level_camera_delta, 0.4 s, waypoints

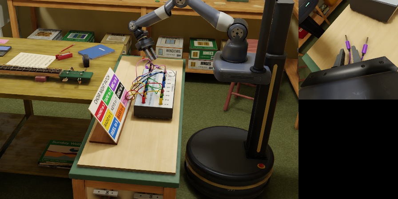R 45 935 2141, 50 71 -50, -70 0 -71, 24. Base. Camera 998, 1 49 87, 100 -2 0

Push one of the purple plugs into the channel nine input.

R523527478501499501500 B500500500
